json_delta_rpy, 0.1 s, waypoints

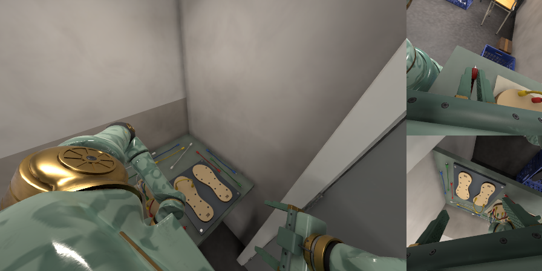R 310 37 231, 17 63 -76, -83 -32 -45, 100. L 9 254 63, -80 -7 -60, -14 99 8, 11. Base. Head 46 39. Camera 109 62 631, 54 56 -63, 72 -70 0

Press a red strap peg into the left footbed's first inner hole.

{"right": {"position": {"x": 0.9, "y": 0.5, "z": 0.1}, "rotation": {"roll": 0.2, "pitch": -0.1, "yaw": -0.1}}, "left": {"position": {"x": 41.7, "y": 1.9, "z": 44.1}, "rotation": {"roll": 9.4, "pitch": -1.8, "yaw": 10.9}, "grip": 0.00}, "base": {"forward": 0.1, "left": -0.4, "turn_left": 0.1}, "head": {"pan": -0.7, "tilt": 0.2}}
